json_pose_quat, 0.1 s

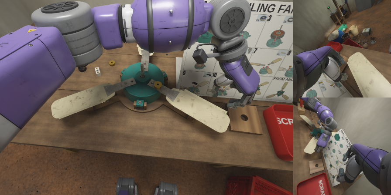R 364 -416 323, 0 -1 -100, 74 67 0, 16, tips 17 25 106, 17 69 108, 6 44 74, -10 40 66. L 375 -198 108, 0 0 -100, 51 86 0, 33, tips 15 -23 124, 24 -71 125, 6 -71 125, -10 -40 66. Base. Head 6 61. Camera 159 6 469, 48 5 -88, 10 -100 0
{"right": {"position": [0.364, -0.416, 0.323], "rotation": [0.003, 0.404, 0.915, -0.002], "gripper": 0.016, "thumb": [0.017, 0.025, 0.106], "index": [0.017, 0.069, 0.108], "middle": [0.006, 0.044, 0.074], "ring": [-0.010, 0.040, 0.066]}, "left": {"position": [0.375, -0.198, 0.108], "rotation": [0.000, 0.262, 0.965, 0.001], "gripper": 0.033, "thumb": [0.015, -0.023, 0.124], "index": [0.024, -0.071, 0.125], "middle": [0.006, -0.071, 0.125], "ring": [-0.010, -0.040, 0.066]}, "base": [0.000, 0.000, 0.000], "head": [0.097, 1.070]}

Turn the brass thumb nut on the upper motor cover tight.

{"right": {"middle": [0.006, 0.043, 0.074]}, "left": {"position": [0.376, -0.198, 0.105], "thumb": [0.015, -0.022, 0.124], "index": [0.023, -0.070, 0.125], "ring": [-0.010, -0.040, 0.065]}, "head": [0.098, 1.069]}
